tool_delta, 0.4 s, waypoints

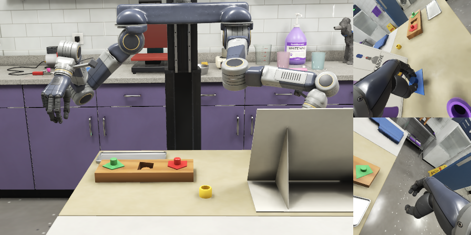R -389 357 1325, 0 100 0, -27 0 -96, 33, tips 15 23 124, 23 71 125, 6 71 125, -10 40 66, -22 39 60. L 352 459 1231, 1 100 0, 92 -1 38, 13, tips 16 -35 123, 24 -64 125, 6 -61 124, -10 -40 58, -21 -40 53. Base. Camera 1324, -1 27 96, 100 2 0

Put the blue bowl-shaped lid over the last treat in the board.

R499500500500500500500t500500500i500500500m500500500r500500500l500500500 L535408456500500462487t502476490i498515495m500509496r500498498l500499499 B500500500
